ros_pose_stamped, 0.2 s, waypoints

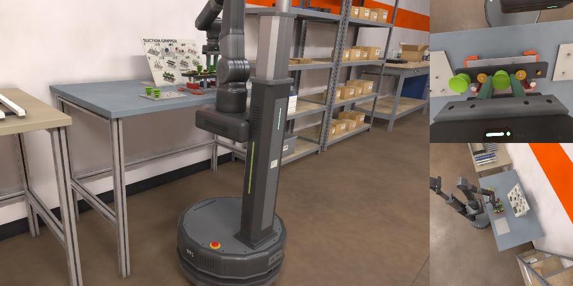R 351 -143 978, 1 0 -100, -1 100 0, 37. Base. Camera -908 1044 1153, 67 -66 -33, -69 -72 5
pose: {position: {x: 0.3515, y: -0.1435, z: 0.9784}, orientation: {x: -0.004, y: 1.000, z: 0.001, w: 0.003}}
gripper: {position: 0.0372}
base: {forward: 0.0000, left: 0.0000, turn_left: 0.000}

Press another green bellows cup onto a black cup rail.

pose: {position: {x: 0.3510, y: -0.1435, z: 0.9781}, orientation: {x: 0.003, y: 1.000, z: 0.002, w: 0.004}}
gripper: {position: 0.0522}
base: {forward: 0.0002, left: -0.0007, turn_left: -0.001}
